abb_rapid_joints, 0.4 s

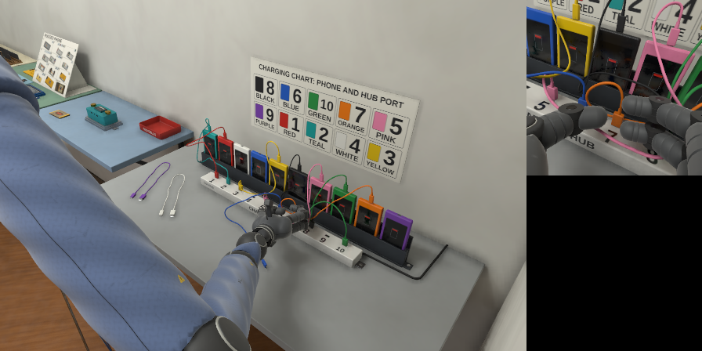R joints 13 63 -61 108 26 -10 133, 734 -335 934, 90 36 -25, 40 -90 15, 14, tips 0 -19 158, 15 17 160, -15 17 160. Torso joints 914. Base. Camera 35 -951 1661, 58 61 -54, 72 -69 1
MoveAbsJ [13.3,62.8,-60.9,107.6,26.5,-9.6,133.4], vmax, fine, tool0;
g_MoveTo 13.8;
Set_thumb [0.0,-19.0,158.0];
Set_index [15.2,17.3,159.5];
Set_middle [-15.2,17.4,159.5];
Set_torso [914.0];
Set_base [0.0,0.0,0.0];

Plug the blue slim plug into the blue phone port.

MoveAbsJ [15.4,65.7,-61.2,106.6,20.9,-4.5,133.4], vmax, fine, tool0;
g_MoveTo 15.6;
Set_thumb [0.0,-20.0,158.4];
Set_index [15.2,18.0,159.4];
Set_middle [-15.2,18.0,160.4];
Set_base [0.0,0.1,0.0];
